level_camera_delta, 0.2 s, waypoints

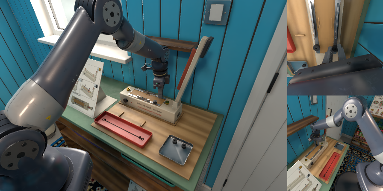R 59 496 684, 3 100 4, 24 -5 97, 18. Base. Camera 600, -3 59 81, 100 6 0

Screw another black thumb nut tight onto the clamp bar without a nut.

R500500499502554502497 B500500500
